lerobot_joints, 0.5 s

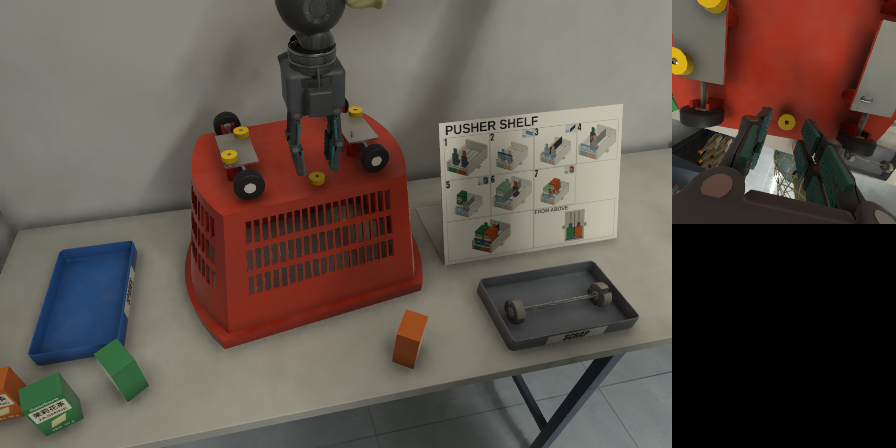R joints 134 39 47 102 -59 -74 -89, 742 -222 336, 0 0 -100, -72 -70 0, 40. Torso joints 612. Base. Camera 420 281 746, 36 -64 -68, -87 -50 1
{"j1.pos": 134.1, "j2.pos": 39.1, "j3.pos": 46.6, "j4.pos": 101.6, "j5.pos": -59.3, "j6.pos": -73.8, "j7.pos": -89.1, "grip.pos": 36, "t1.pos": 611.7, "forward.pos": 0.0, "left.pos": 0.0, "turn_left.pos": 0.0}

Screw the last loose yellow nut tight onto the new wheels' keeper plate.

{"j1.pos": 133.4, "j2.pos": 39.4, "j3.pos": 45.8, "j4.pos": 102.2, "j5.pos": -59.9, "j6.pos": -72.4, "j7.pos": -88.8, "grip.pos": 36, "t1.pos": 611.7, "forward.pos": 0.0, "left.pos": 0.0, "turn_left.pos": 0.0}
